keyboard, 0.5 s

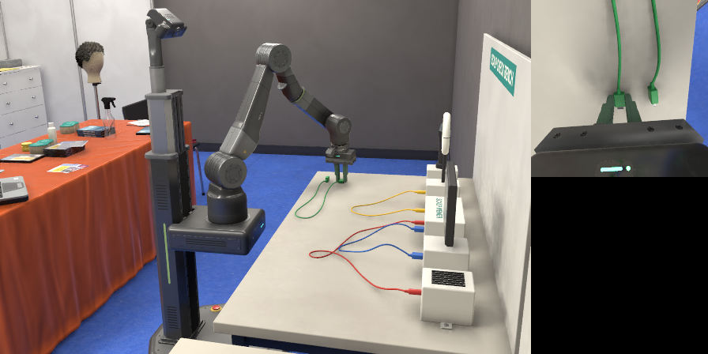R 282 654 2151, 7 99 13, -88 0 47, 19. Base. Camera 1472, -1 28 96, 100 3 0

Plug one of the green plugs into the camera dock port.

> d11 r51 s4 e3 x9
